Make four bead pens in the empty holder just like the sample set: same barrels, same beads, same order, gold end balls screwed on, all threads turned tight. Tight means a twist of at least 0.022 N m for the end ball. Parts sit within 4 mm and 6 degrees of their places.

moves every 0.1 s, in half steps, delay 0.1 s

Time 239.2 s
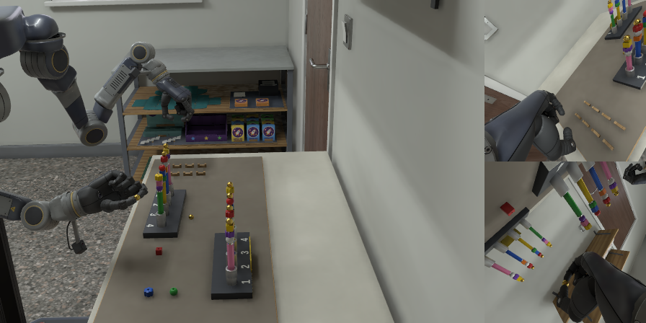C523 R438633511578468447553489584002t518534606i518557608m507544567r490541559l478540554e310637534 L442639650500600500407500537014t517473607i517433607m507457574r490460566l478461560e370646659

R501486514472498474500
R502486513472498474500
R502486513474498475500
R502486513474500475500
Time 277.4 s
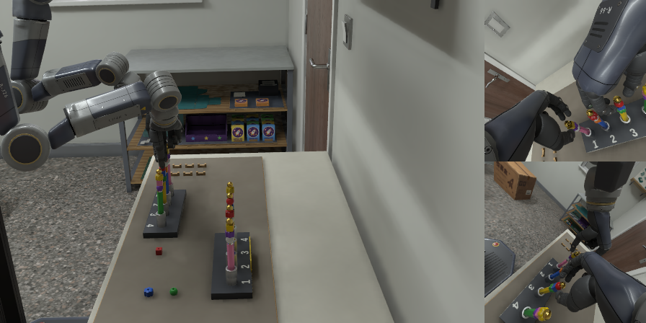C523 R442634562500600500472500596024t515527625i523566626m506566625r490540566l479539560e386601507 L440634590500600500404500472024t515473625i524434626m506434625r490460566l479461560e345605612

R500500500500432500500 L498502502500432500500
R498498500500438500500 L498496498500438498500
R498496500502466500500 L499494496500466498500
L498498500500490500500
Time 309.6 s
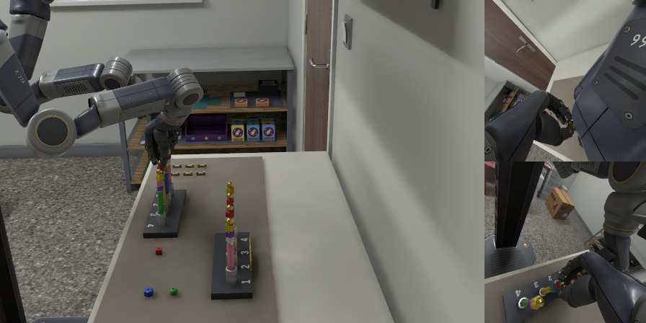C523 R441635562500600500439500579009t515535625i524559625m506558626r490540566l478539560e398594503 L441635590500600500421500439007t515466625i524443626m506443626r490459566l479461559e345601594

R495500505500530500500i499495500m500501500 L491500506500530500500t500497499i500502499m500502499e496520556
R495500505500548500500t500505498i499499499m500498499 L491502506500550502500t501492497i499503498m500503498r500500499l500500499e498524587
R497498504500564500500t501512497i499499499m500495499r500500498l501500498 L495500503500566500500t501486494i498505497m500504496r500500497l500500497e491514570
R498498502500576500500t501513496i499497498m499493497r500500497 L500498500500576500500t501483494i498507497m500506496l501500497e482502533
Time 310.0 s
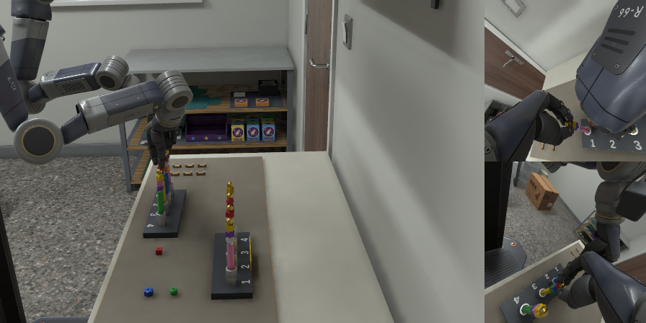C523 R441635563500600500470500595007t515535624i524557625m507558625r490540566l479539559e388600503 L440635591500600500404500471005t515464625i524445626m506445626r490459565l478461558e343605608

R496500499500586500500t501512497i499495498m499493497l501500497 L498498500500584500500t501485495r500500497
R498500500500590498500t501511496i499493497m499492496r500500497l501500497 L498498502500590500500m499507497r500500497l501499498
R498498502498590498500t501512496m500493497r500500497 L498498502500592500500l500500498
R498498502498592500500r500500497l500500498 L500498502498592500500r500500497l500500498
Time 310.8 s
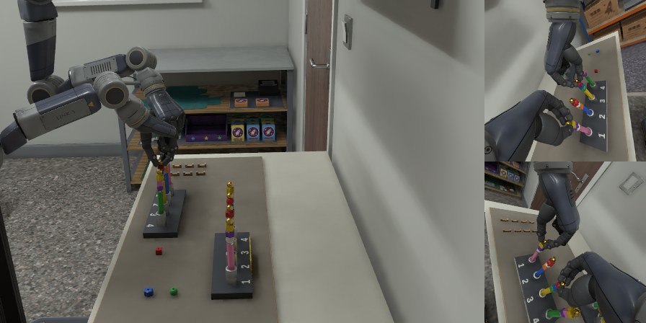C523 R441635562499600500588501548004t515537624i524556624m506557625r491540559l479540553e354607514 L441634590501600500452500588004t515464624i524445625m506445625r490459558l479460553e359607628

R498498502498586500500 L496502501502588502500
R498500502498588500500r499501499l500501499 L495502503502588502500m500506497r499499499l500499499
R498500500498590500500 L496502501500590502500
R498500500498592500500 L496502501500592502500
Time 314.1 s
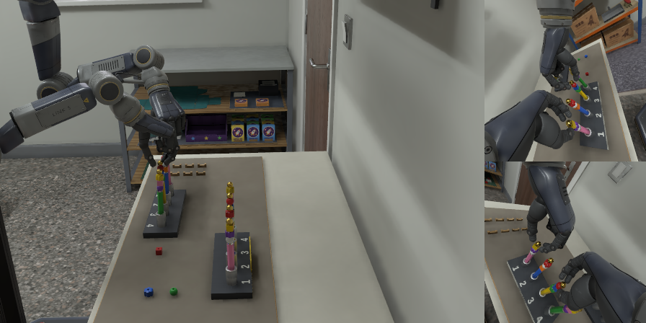C523 R441635563500600499579501562017t515531624i523563625m506563625r490541562l478539558e357607513 L440634590500600499438500578018t515469625i524437626m506436626r490459564l478461557e353607622

R498498500502410500500r500500502l501500501 L498500500502412498500r500500502l501500502
R498500500502410500500r500500502 L496500499502412498500e449488446
R498500500500410500500r500500502 L496500497502412500500
R498498500500412502500e597470461 L498500498502414500500l500500501e493496480
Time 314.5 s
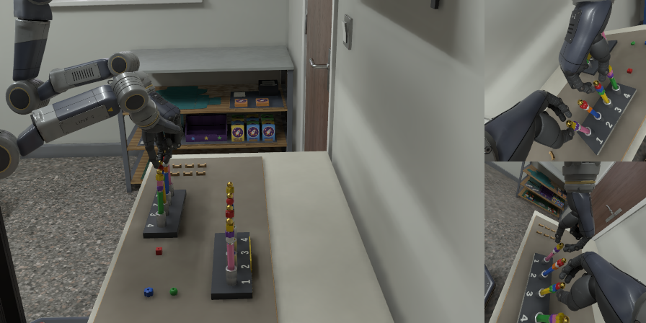C523 R441635562501600500522500598018t515531624i523563625m506563625r490541565l479539559e374605506 L440635591499600500402500521018t515469625i524437626m506436626r490459566l479461559e342605611

R498498500500418502500r500499501 L498500498500420500500
R498500498500420502500 L496502499500422500500e521500475
R498500500500420502500 L496502501502420500500
R498498500500430500500 L498498502502428498500
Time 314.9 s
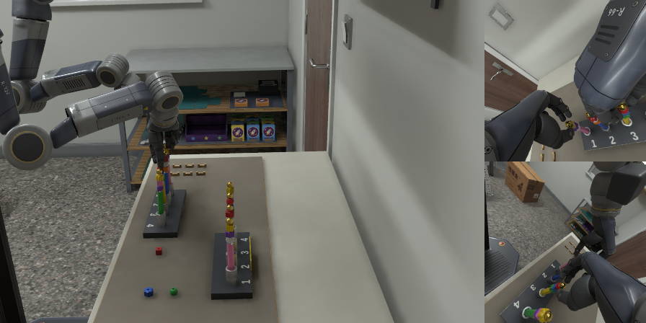C523 R441635562500600500460500592018t515531624i523563625m506563625r490540566l479539559e393597502 L440635590499600500408499460018t515469625i524437626m506436626r490459566l479461559e344604603

R496498499500460500500 L500496500502460498500
hold
hold
R498498502500500500500
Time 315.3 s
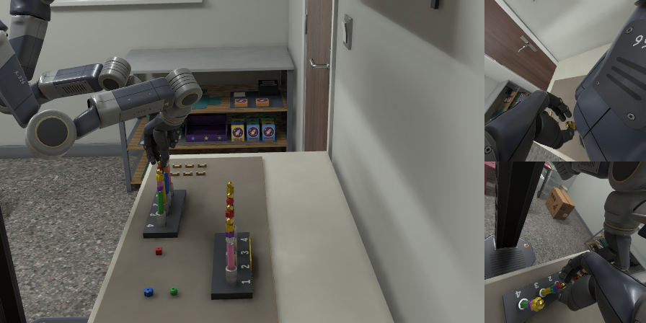C523 R440635562500600500438500578018t515531624i523563625m506563625r490540566l479539559e398594502 L440634590500600501422500438018t515469625i524437626m506436626r490459566l479461560e345601595

R500498502
L498500500
Rt500504500i500497500m500495500 Lt500495500i500506500m500506500
R500500500 L494500497
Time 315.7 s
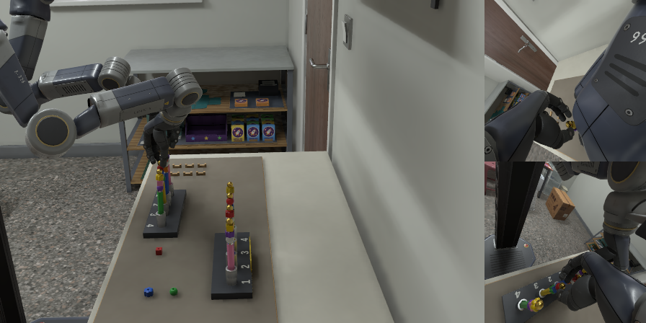C523 R441634562500600500438500578017t515531624i523563625m506563625r490540566l479539559e398594503 L440634590500600501421500438018t515469625i524437626m506436626r490459566l479461560e345601595

Rt500504500i500496500m500495500 L493500497t500495500i500506500m500506500
Rt500504500i500496500m500495500 Lt500495500i500506500m500506500
R498498500500506500500t500499500m500499500 L498500502500504500500t500500499i500506500m500501500
R498500500500518500500i500496500 L501500504500516500500t500498499i500504499m500502499
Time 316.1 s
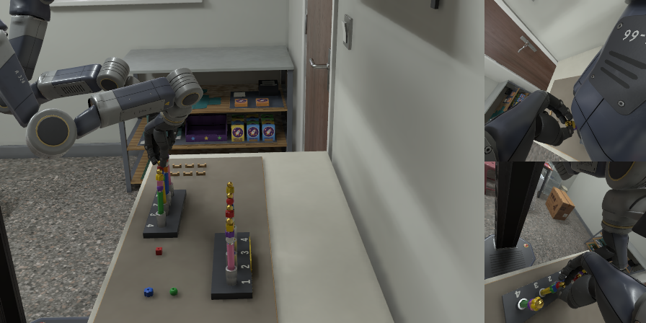C523 R441635562500600500438500579009t515534625i524559625m506558626r490540566l479539559e398594502 L440634590500600501421500439008t515466625i524444626m507442626r490459566l479461560e345602595

R496500501500534500500i500496500 L501500504500534500500t501492497i499503498m500504497r500500499l500500499
R495500503500552500500i500496500 L499502504500552500500t502485496i498503498m499506497r500500497l500500497
R498500502500564500500t501502500i500501500m500499500 L498500502498564500500t502486497l501500497e492512566
R498498502500574500500t501507498i500500499m500497498r500500499 L498498502498576500500t501488497i499504499r500500497e480500529
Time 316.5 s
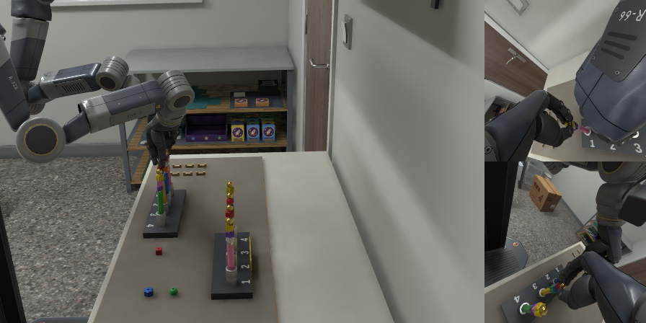C523 R441635562500600500466500594009t515532624i524555625m506558626r490540566l479539559e387600502 L440635590500600501406500465005t516464624i524445625m506443625r490459565l478461558e343605609

R498498500500584498500t501511497i499498499m500495498r500500497l500500498 L498498502500586500500t500488496i499506498m500507497r500500497l501499498
R498500500498590498500t501514496i499494498m500493497 L498500502500590500500t499487495i499508497l501499498
R498500502498592500500r500500497l501500497 L500500502500590500500i498508497m500508497r500500497l500500498
R498498502500592500500t501512496i499493497m499493497r500500497 L500498502500592500500r500500497l500500498
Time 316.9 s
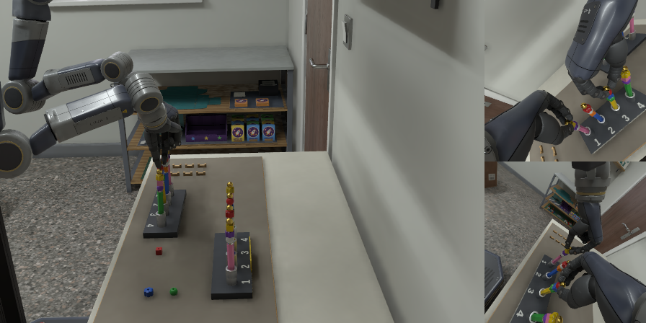C523 R441635562500600500530500595005t515536624i524556625m507557625r490540563l479539557e367606509 L440635590500600500404500529004t516463624i524445626m506443625r490459561l479460555e344606614

R498498502500592500500r500500497l501501498 L498500502500594500500i498507497l500500498
R498500502498590500500i498494498r500500497l500500498 L498500500498592500500r500499497l500499498
R498500502498588500500r500500497l500500498 L498500500500590502500e584496585
R498500502498586500500 L496500501500588502500
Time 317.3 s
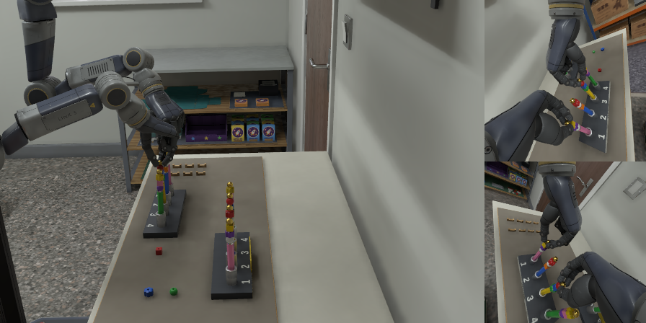C523 R440635562499600500584501554004t515536624i524555625m506556625r491540560l479540555e353607514 L441634590501600500446500584004t516463624i524445625m506443626r490459558l479460553e360607629

R498500502498586498500r500501498l500501498 L495502503500588502500t498486495r500499498l500499499
R498500500498588500500 L496502501500588502500
R500500500500592500500 L496502501502590502500
R500500500500592500500i499493497r499501499l500501498 L498500502502592502500
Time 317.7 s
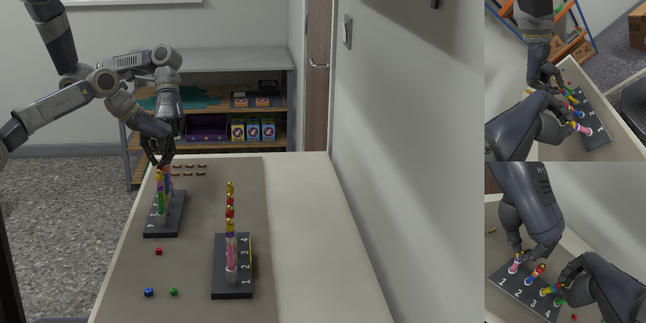C523 R440635563499600500599501490004t515536624i523555625m506556625r491541558l479540553e363607512 L440634590501600500511500599004t515463624i524445625m506443626r490458556l478459551e381600643

R498498498498592500500e617480514 L498500500500592500500e598448522
R498498498498576500500 L498500500498574500500
R498496500498538502500r500501499 L498498502500536502500
R496498501500510502500
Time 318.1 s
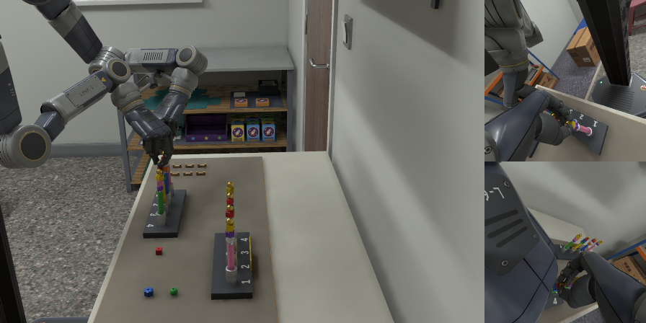C523 R441635562501600500576499435004t515536624i524555625m506556625r490541557l478541551e381604515 L441635590500600500565500576004t515463624i524445625m506443626r490458556l478459551e396592645

Rt501508498i499496499m500496499r500501499l500501500
Rr500501499
Rt500505499i499498499m500498499 L498500500t499492498i499504499m500505498
R500500498500496500500t500501499i500499499m500499499r500499500l500499500 L500500500500496500500t500499500i500501500m500501500
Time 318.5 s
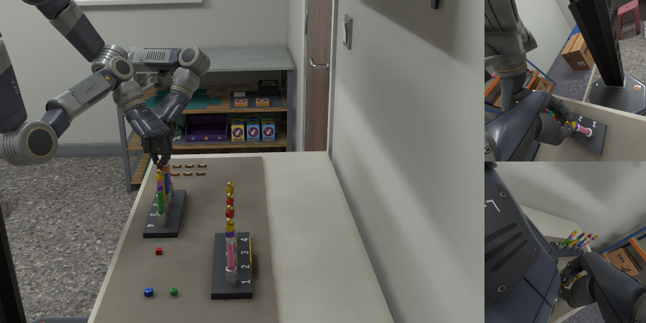C523 R440635563500600500575500434005t515536624i524555625m506556625r490542556l478542551e381603515 L440634590500600500565500576004t515463624i524445625m506443626r490458556l478459551e396592645

R498500498500486500500t500499500i500501500m500501500 L498500500500486500500t500501500i500499500m500499500
R496498499500472500500t500498500i500502500m500502500 L496500499500472498500t500502500i500497500m500497500
R496498499500452500500t500497500i500504500m500504500 L496498499500454498500t500503499i500496499m500496499
R496500499500430502500t500497500i500504500 L496498499500432500500t500505500i500493500m500494500r500501501l500501501
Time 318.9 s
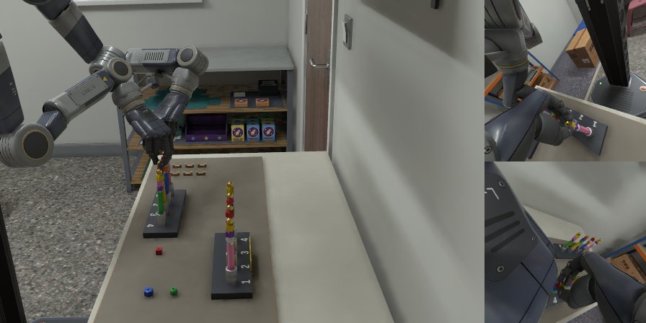C523 R441635563500600500585500447009t514534624i524557625m506558625r490541556l478541551e374605512 L440635590500600500553500585009t515466625i524443625m506441626r490458556l478459551e390595646

R496500499500416500500i500504500m500504500r500500501 L498498500500416500500m500496500r500503503l500501504
R498498500502414498500i500503500m500503500r500500503l501498502 L498500498500412500500m500498500r500501506l500501503
R498498500502414498500t501499500i500503500r500499503l501498505 L498500498500414500500t500501500r500501505l501501506
R500498498500414498500r500499506 L498498500500416498500
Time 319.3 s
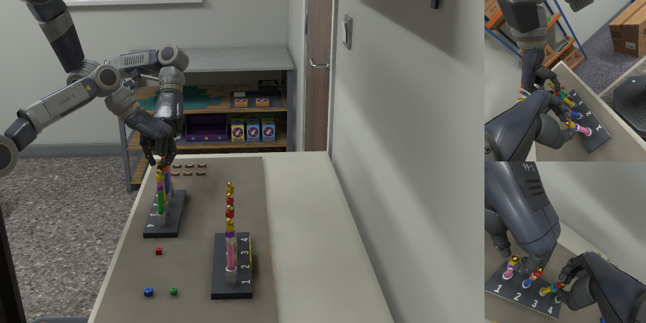C523 R440635563499600500600501507016t514531624i524561625m506562625r490541558l478540552e355607513 L440635590500600500492500600018t515470625i524437625m506436626r490460560l478460554e370604638

R500498498500414498500 L500498500500416498500r500500502l501501504
R500500498500414498500l500501504 L500500498502414500500r500500502l500500502
R500500498502412498500m501501500r500500502l500500504 L498500498502412500500
R498498498502410500500r500500502l500500503 L496498497500412500500r500500502l500500501
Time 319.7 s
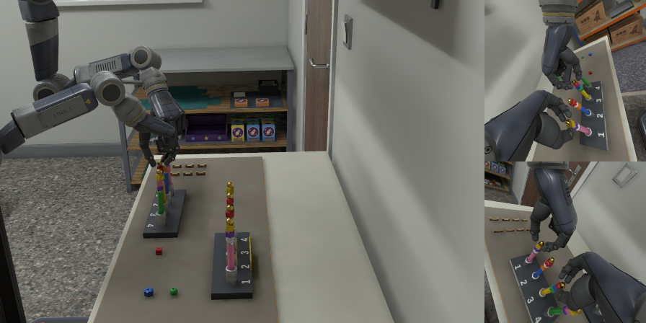C523 R441635563500600499575500567017t515531624i524563625m506563625r490540563l478539557e358607512 L441635590500600500433500574018t515470624i524437625m506436626r491460564l479461559e351607621

R498498500500408500500r500500502 L496498499500412500500r500500502e440488438
R498500500500408500500r500500502e594482453 L498500500502410500500
R498500500500410502500 L498500498502412500500
R498500498500416502500 L499502496502418498500e499498484
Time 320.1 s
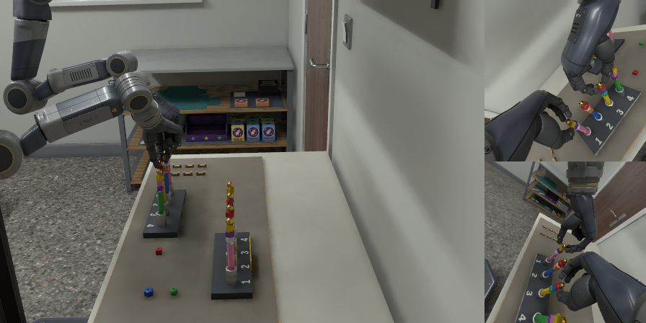C523 R441635562501600500515500599018t515531624i524563625m507564625r490540565l478539559e377604503 L440634591499600499401499514018t515470624i524437625m506436626r491460566l479461560e342605611

R498500500500420500500 L498502498502420500500
R496500499500420500500 L496502501502420500500e518494457
R496498501500420502500 L497502506502420498500
R498498500500440500500 L498496500500442498500
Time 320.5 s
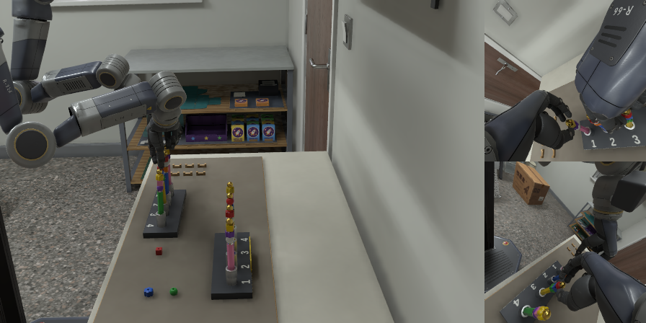C523 R441635562500600500454500589018t515531624i524563625m507564625r490540566l478539559e395595501 L440635591500600500411500454018t515470624i524437625m506436626r491460566l479461560e344603600

R498498500500474500500 L498496498500474498500
hold
hold
hold
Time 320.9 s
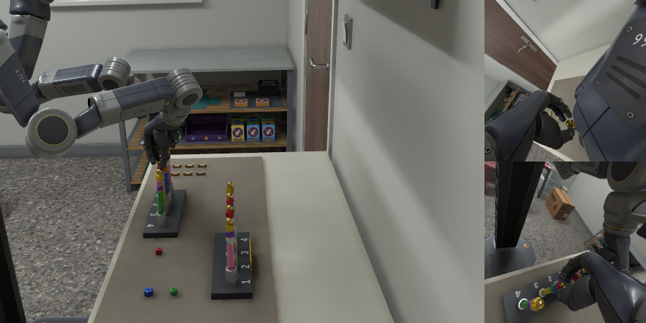C523 R441635562500600500438500578018t515531624i524563625m507564625r490540566l478539559e399593501 L441634590501600500422501438018t515470624i524437625m506436626r491460566l479461560e345601595

hold
hold
hold
L498500502
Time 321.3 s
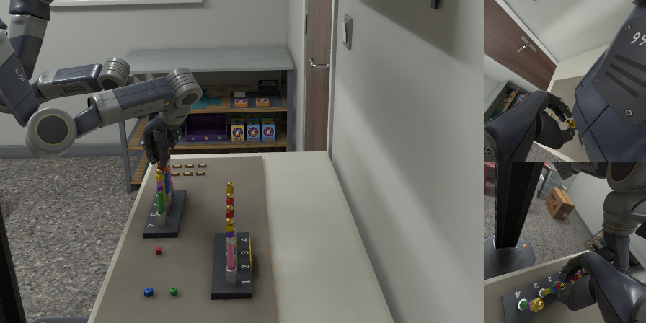C523 R441635562500600500438500579018t515531624i524563625m507564625r490540566l478539559e399593501 L440635590501600500422501438018t515470624i524437625m506436626r491460566l479461560e345601595

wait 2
Ri500501500m500499500 Lt500499500i500501500m500501500
Rt500504500i500497500m500495500 L498500498t500495500i500505500m500506500
R500500500 L499500496
Rm500495500 L499498496t500495500i500505500m500506500
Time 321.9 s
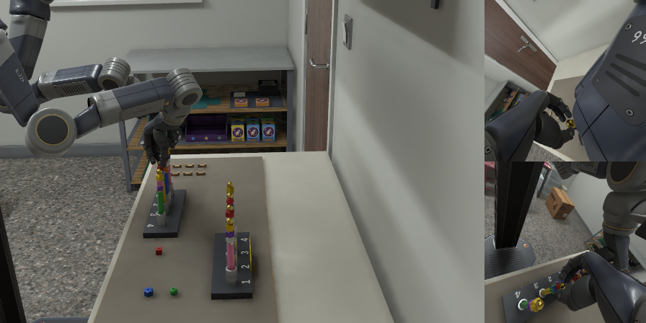C523 R441635562500600500438500579015t515532624i524562625m507561625r490540566l478539559e399593501 L441635590500600500422500438013t515468624i524439626m506439626r491460566l479461560e345601594

R498498500500502500500t500504500i500496500m500495500 L498498500500504500500t500495500i500506500m500506500
R498498502500514500500m500495500 L497500504500514500500t500495500i500506500m500506500
R498498502500530500500t500499500i500496500m500500499 L495502507500528500500t500499499i499501499m500502499
R496500501500548500500i500496500m499501499 L495502507500548502500t500493497i499502498m500502497r500500499l500500499e501524584
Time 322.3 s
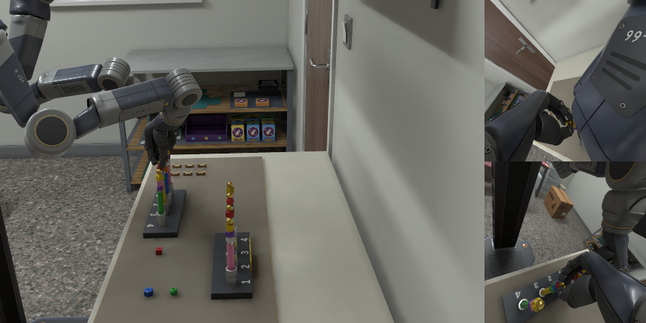C523 R441635562500600500444500583009t515534625i524558625m507557626r490540566l478539559e396595501 L441635590500600500417500444006t515465625i525444626m506445627r491460566l479461560e344603599

R498500502500564500500i500496500 L497500504500564502500t501487495i498504498m500504497r500500497l500500497e495518572
R498500502500574498500i500496500 L500498502500574500500t501484495i498506498m500506497l501500497e481504535
R498500500500582498500i499495500 L498498500500584500500r500500497
R498498500500588500500t500504499i499499499m500499499 L498498500500590500500t501487496i499508497r500500497l501499498
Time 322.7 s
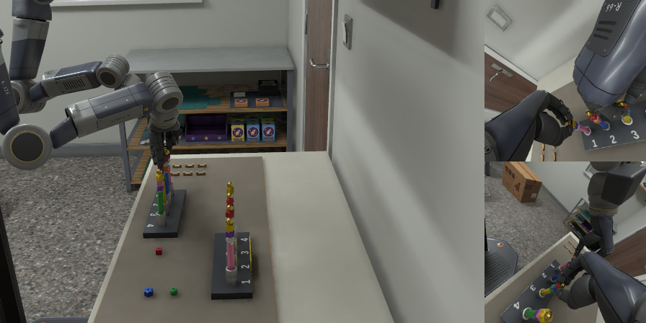C523 R441635562500600500492500600009t515533624i524554625m506559625r490540566l478539559e378603503 L440635590499600500400499492004t515463624i524443626m506444625r491460563l479461557e342605610

R498498500500592500500t501510497i499498498m500496498r500501498l501500499 L498498502500592500500i499508497l500500498
R498500502498592500500t501515496i499497498m500494498r500500497l501500497 L500500502498592500500r499500497l500500498
R500500502498592500500t501513496m500493497 L500500502498592500500r499500497l500500498
R500498502498590500500t500511497i499496499m500492497r500500497 L498500502500592500500
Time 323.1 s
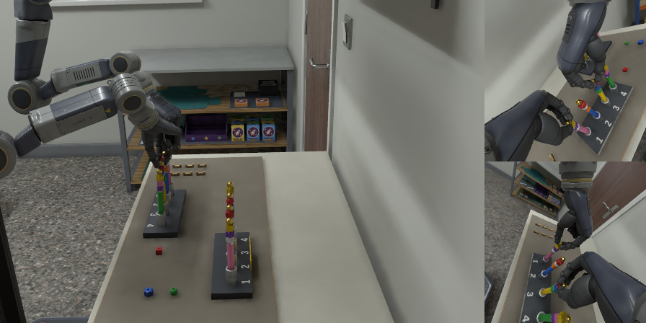C523 R441635562499600500558500581003t516537623i523551624m506559625r490540564l479539558e359607512 L441635590500600500418500558004t515463624i524444625m506444625r490460560l479461555e350607620

R498498502498588500500m500491496r500500497l501500498 L496500501500590500500r500499498l500499498
R496500501498588500500l501501498 L496500501500588502500e587488588
R498500502500586498500t500511496m499491496r500500497l500501498 L496500501500588502500
R498500502500586498500i499497499l500500498 L495502503500588502500r500499499l500499498
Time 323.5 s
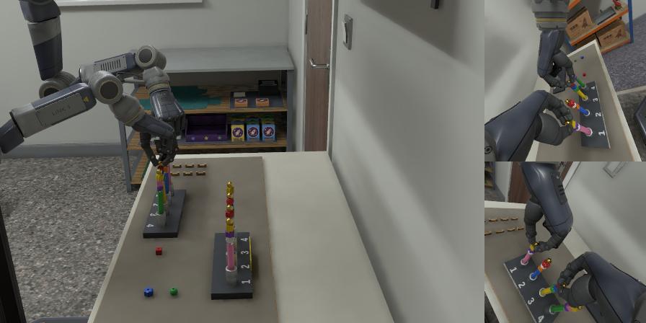C523 R440635562499600500597501526003t516537624i523550624m507558625r491540561l479540555e354607513 L441634590501600501473500596004t515463624i524444625m506444625r490459558l478459553e369605637

R498500502498590500500 L496502499500590502500
R498500500498592502500r500501497l500500498 L498502500502592502500
R500500498498592502500 L498502502502592502500r500499499
R500498498498582500500 L498500502500580500500
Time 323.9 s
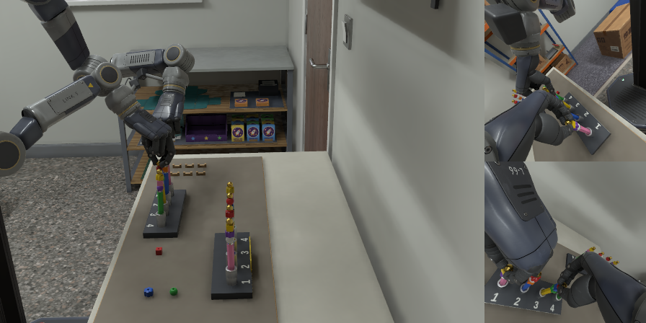C523 R441635562500600501591500459002t516537624i523550624m506558625r491541558l479540553e374605512 L441635590500600501542499591004t515463624i524444625m506444625r490459557l478459551e390595645

R498498502500546500500r499501499l500501499 L498498500498544500500
R496498501500514502500
Rt499508497i500498499m500492497r499501499l500501499
Rt499507498i500499499m500493497r500502499l500501499
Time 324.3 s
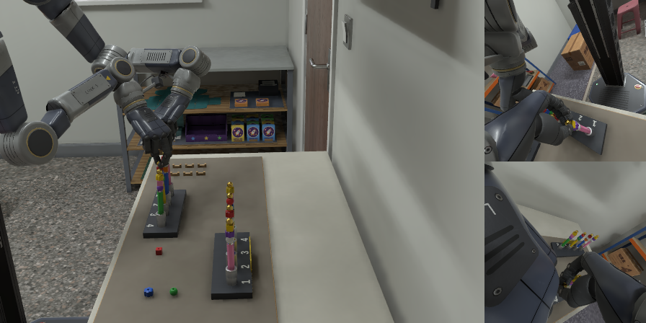C523 R441635563500600500575500434002t516537624i523550624m506558625r490542556l478541552e381603515 L441635590500600500566500576004t515463624i524444625m506444625r490458556l478459551e396592645

hold
Ri500499500
hold
R498500498
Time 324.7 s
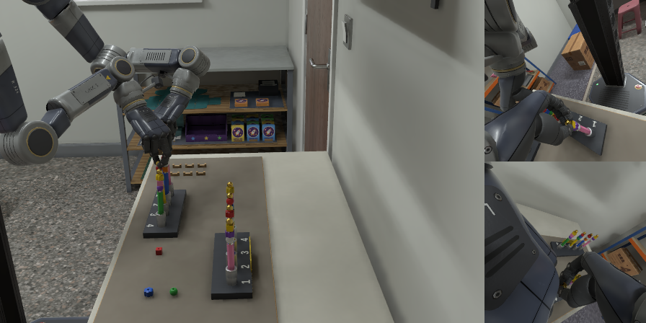C523 R441635563500600500575500434003t515536624i523550624m506558625r490543556l478542551e381603515 L441635590500600500565500576004t515463624i524444625m506444625r490458556l478459551e396592645

hold
hold
hold
R500498500500496500500t499507498e507498495 L498500500500498500500t501488496i498506498r499499499
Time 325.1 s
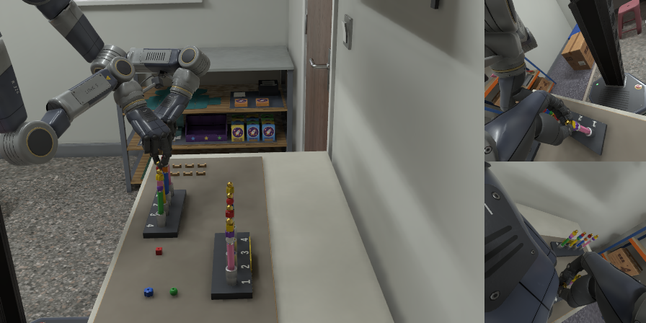C523 R441635562500600500575500434003t515536624i523550624m506558625r490543556l478542551e381603515 L440635590500600500565500576004t515463624i524444625m506444625r490458556l478459551e396592645

R500498500500490500500t500503499m500497499 L498498500500492500500t500495498i499503499m500503499r500499500
R498500500500478500500t500499500i500501500m500501500 L498498500500476500500t500501500i500499500m500499500r500501500
R496500499500460500500t500498500i500502500m500502500 L498498500500460500500t500502500i500498500m500498500r500501500
R496500497500438500500t500497500i500504500m500503500 L496498499500438500500t500502500i500497500m500497500
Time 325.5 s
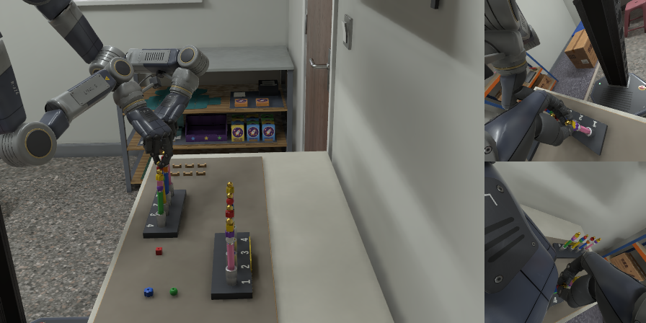C523 R441635563499600500583500445005t516535624i523550624m506559625r490543556l478542551e377605512 L441635591500600500555500584006t515465624i524443625m506443626r490458556l478459551e391595645

R496500497502420500500t500496500i500505500m500504500 L496500497502420498500t500503500i500496500m500496500
R496498499502412498500t500495500i500509501m500504500r500499502l500499501 L498498498502414498500t500505500i500495500m500494500r500500503l500501501e413540476
R498498500500412498500t500498500i501509501m500502500r500498506l501498505 L498498498500414500500r500501503l501502505
R500498500500414498500r500498504l500498504 L498500500498414500500t500502500r500501507l500501504
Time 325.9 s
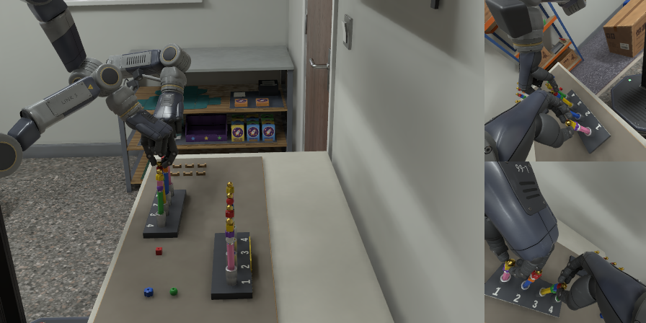C523 R440635562499600500600501502015t515531624i523558625m506563625r490543557l478541551e357607512 L441635590500600501498499600016t515469624i524438625m506438625r490459557l478459551e372604639

R500498498502416498500r500497504l501498504 L500500500500416500500l501502504
R500498498502414498500i500502500r500498504l500499505 L500498498502414500500l500501504
R500498498500410498500 L498498498502412498500r500500502l501501504
R498500498500410498500 L498500500500412498500r500500502l500499503
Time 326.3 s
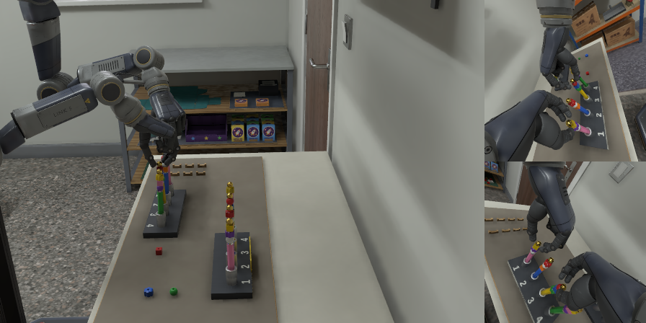C523 R441635563500600500578501563018t516531624i524563625m506563625r490539563l478539557e358607512 L441635590500600500436500577018t515470624i524437625m506436626r490460563l478461557e353607622

R498500498502410500500r500500502 L498500500500412500500r500500502l500500502
R498500500502410500500e593482448 L496500497502412500500r500500502l500500501e454488451
R498498500500410500500r500501501 L496500497502412500500
R498500498500418502500r500501501l501500500 L498500498502420498500
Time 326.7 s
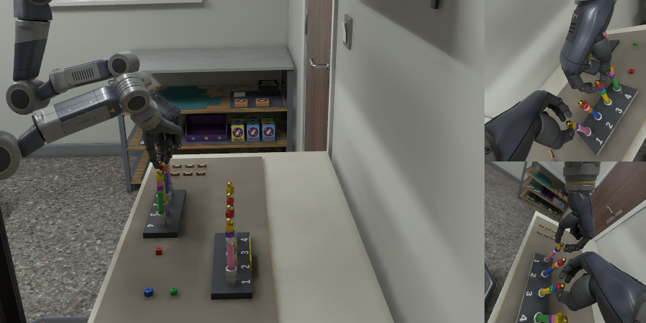C523 R441635562501600500520500598018t516531624i524563625m506563625r490539565l478539559e376604502 L440635590499600500402499520018t515470624i524437625m506436626r490460566l478461560e342605611

R498500500500430502500 L498500498502432498500
R498498500500436500500 L498502500500438500500e526504503
R498498502500436500500 L495504503500436500500
R498500502500434500500 L495502503500432500500
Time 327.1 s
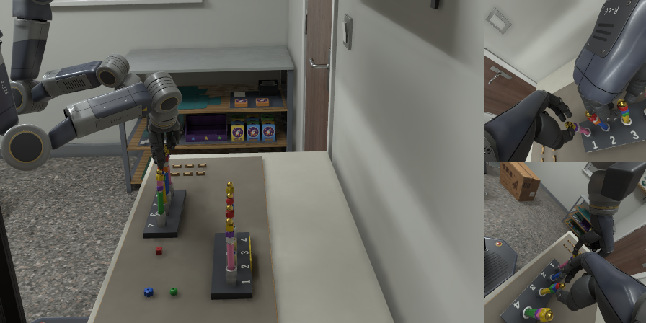C523 R441635562500600500467500594018t516531624i524563625m506563625r490540566l479539559e392597499 L441635590500600500406500467018t515470624i524437625m506436626r490460566l478461560e345605609

R498498500500442500500 L498498500500442500500
R498498498500470500500 L498496498502470500500
hold
R496498501500500500500 L498500502500500500500
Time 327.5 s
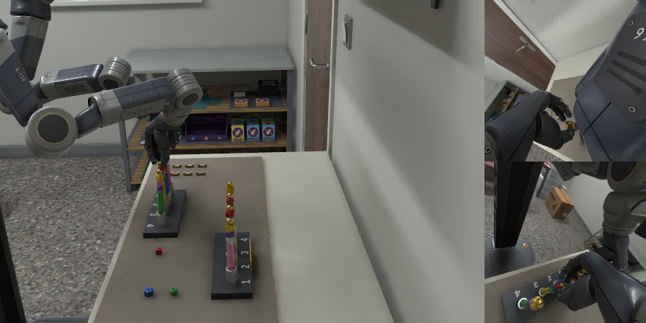C523 R441635562500600500438500578018t516531624i524563625m506563625r490540566l479539559e399592500 L441635590500600500422500438018t515470624i524437625m506436626r490460566l478461560e346602596

R497498504
hold
hold
hold
